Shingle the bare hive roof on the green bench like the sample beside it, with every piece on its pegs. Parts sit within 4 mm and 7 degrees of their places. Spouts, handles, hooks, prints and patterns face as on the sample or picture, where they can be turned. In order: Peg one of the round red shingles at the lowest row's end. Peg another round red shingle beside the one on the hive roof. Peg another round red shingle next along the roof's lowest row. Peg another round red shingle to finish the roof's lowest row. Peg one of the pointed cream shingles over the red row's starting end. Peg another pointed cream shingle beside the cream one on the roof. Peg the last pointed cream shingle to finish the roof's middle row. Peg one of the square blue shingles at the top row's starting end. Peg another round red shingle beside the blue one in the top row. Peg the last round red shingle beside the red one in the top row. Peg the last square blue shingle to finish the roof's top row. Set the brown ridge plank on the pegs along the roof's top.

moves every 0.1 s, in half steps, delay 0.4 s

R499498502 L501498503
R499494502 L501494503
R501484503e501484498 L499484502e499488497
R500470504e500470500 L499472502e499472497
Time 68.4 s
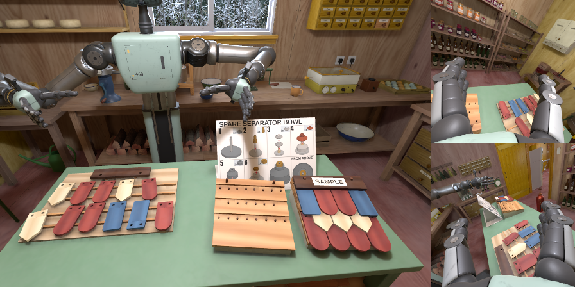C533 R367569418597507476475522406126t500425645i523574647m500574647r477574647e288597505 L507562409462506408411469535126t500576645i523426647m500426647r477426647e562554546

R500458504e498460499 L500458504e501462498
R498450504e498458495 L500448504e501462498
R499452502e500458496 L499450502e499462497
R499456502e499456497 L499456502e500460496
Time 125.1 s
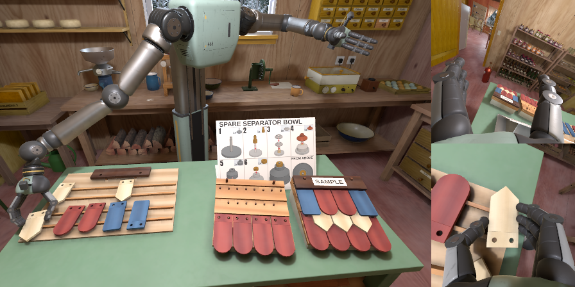C533 R343654372512576437412479458046t500466644i523530646m500530646r477535647e398577459 L635528484520506402407469479126t500576645i523426647m500426647r477426647e603521629

R539436489517500488500t500504500i500504502m500505502r500481498
R562440484522502487500t500502500i500506502m500508502r500483498
R578450479526504489500t500501500i500506501m500506501r500485498
R585460474525504490500t500501500i500505501m500504501r500487498
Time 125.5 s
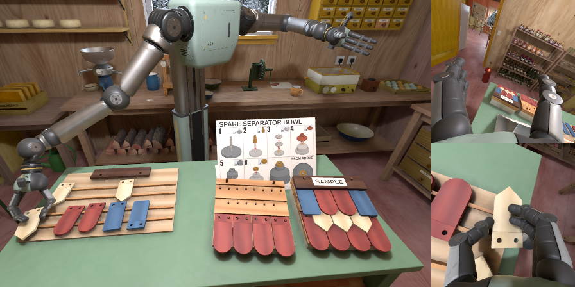C533 R344649372513577437411481458025t500475643i523517643m500518644r477542647e400578459 L635528484520507402407469479126t500576645i523426647m500426647r477426647e603521629

R589468471522504496500t500501500i500504501m500503501r500489499
R588476473520504501500t500501500i500503501
R588478473517504502500r500491499
R588482473513504505500i500502500m500501500r500492499
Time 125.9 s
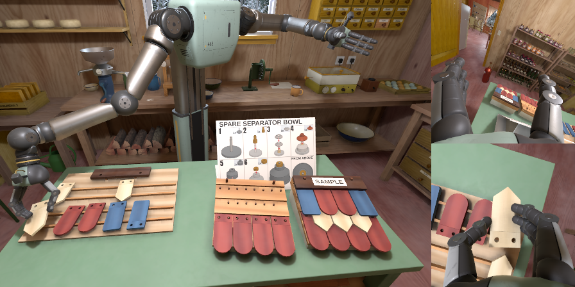C533 R356639369518584449410494458036t500470645i523522645m500524645r477539647e410580451 L635528484520507402407469479126t500576645i523426647m500426647r477426647e604521629

R587486475511504510500t500503499m500501500
R588488477508504511500
R586488481505504512500t500505499i500499500m500499500r500490499
R587490484503504513500t500508499i500497500m500498500r500489499
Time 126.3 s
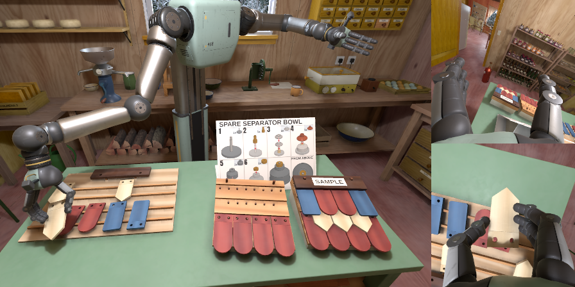C533 R377633362516592463408501461042t500466645i523527646m500527646r477536647e424583446 L635528484520507402407469479126t500576645i523426647m500426647r477426647e603521629

R589492484500504513500t500511498i500496499m500497499r500489498
R590492487495504513500t500510498
R588494491495504513500t500508499i500499500m500499500r500491499
R589496493494504512500t500505499i500502501m500501501r500491499
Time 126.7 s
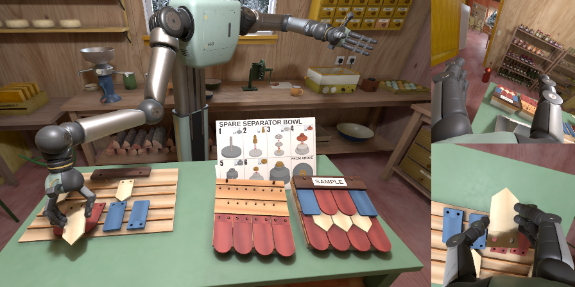C533 R396631357506595469407495464043t500466645i523527646m500527646r477535647e435588448 L635528484520507402407469479126t500576645i523426647m500426647r477426647e603521629

R589496496492504512500t500504500m500502501r500492499
R589496501490504511500t500503500
R591496501487504512500i500502500m500502500r500492499
R591498506487504509500t500503499r500493499
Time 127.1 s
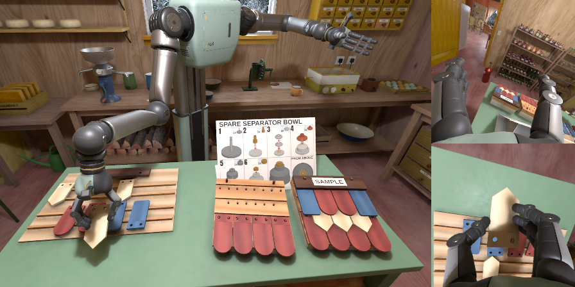C533 R416629354495594467407484468040t500467645i523524646m500525646r477536647e439593456 L635528484520506402407469479126t500576645i523426647m500426647r477426647e603521629

R594500510485506508500
R595500512484506505500
R596500515482504504500t500505499i500499500m500499500r500491499
R598502519481504502500t500509498i500497499m500498499r500490498
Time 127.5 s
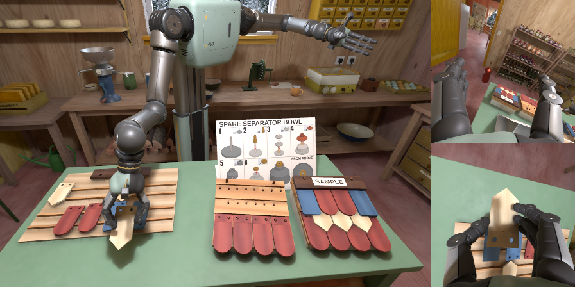C533 R436629353485590460408472473043t500466646i523527646m500527646r477535647e434595463 L635528484520506402407469479126t500576645i523426647m500426647r477426647e603521629

R601504522482504500500t500511498m500497499r500489498
R604504526484506496500t500510498
R604504526483506494500t500508499m500499500r500490499
R604506528484504492500t500506499i500500501r500491499
